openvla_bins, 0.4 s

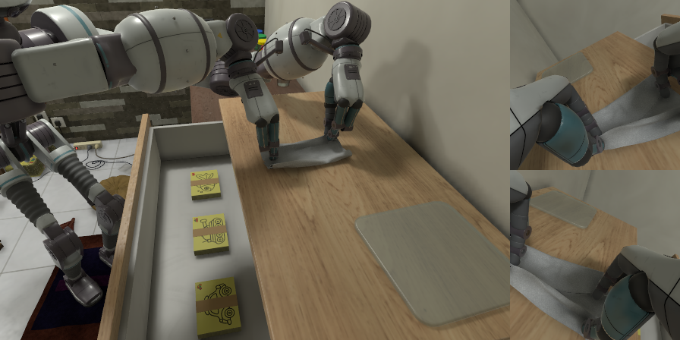R 33 -55 725, 16 76 63, 20 60 -77, 21, tips 21 29 153, 23 86 155, 9 55 93. L 185 -90 742, -14 81 57, -19 -59 79, 0, tips 23 -48 152, 25 -67 154, 9 -56 79. Camera 1377, 1 -79 -62

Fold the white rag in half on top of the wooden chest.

129 131 125 128 128 128 22 128 133 128 129 120 128 128 128 128 128 128 128 128 128 128 0 128 128 128 128 128 128 128 128 128
